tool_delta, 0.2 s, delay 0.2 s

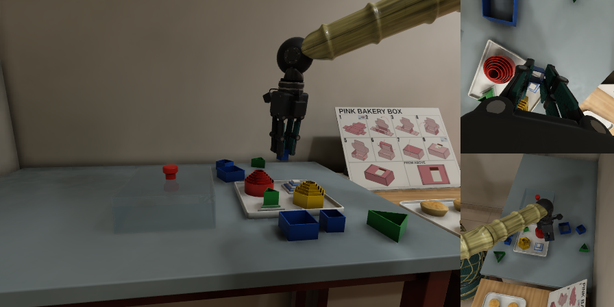R 147 122 653, -4 99 12, 93 -1 38, 23. Camera 233, 0 21 98, 100 -1 0

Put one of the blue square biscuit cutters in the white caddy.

R449506495497499527496
